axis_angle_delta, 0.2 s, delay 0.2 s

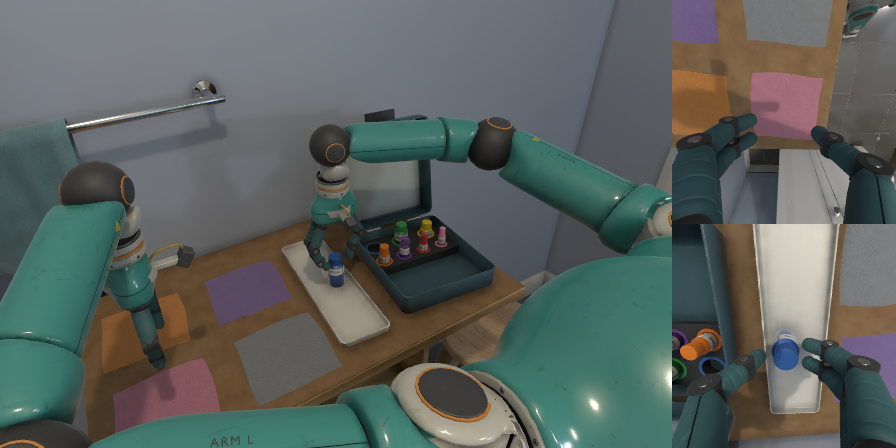R 550 58 75, 1 0 -100, 13 99 0, 39, tips 0 -29 146, 12 28 147, -12 28 147. L 472 419 140, 0 1 -100, -99 11 0, 59, tips 0 39 145, 12 -38 147, -12 -38 146. Camera -40 427 593, 71 -45 -54, -56 -83 -5

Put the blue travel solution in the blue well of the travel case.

right position: 0.0 0.0 -0.4; gripper: 3.9; thumb: 0.0 0.0 0.0; index: 0.0 0.0 0.0; middle: 0.0 0.0 0.0
left position: 0.0 0.0 0.0; gripper: 6.0; thumb: 0.0 0.0 0.0; index: 0.0 0.0 0.0; middle: 0.0 0.0 0.0
